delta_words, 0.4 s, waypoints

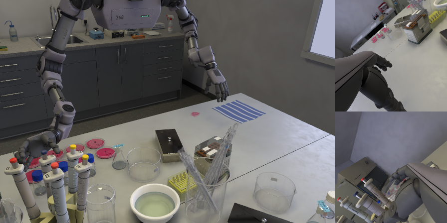R -381 548 773, 51 -4 -86, -86 -5 -51, 85, tips 15 -3 124, 25 97 125, 5 96 125, -15 96 122, -38 95 106. L 261 599 1419, 0 100 0, -51 0 86, 96, tips 15 12 123, 26 -105 124, 5 -106 125, -16 -106 122, -40 -102 103. Base. Camera 802, 2 44 90, 100 -4 0

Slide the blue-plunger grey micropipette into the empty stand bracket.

done
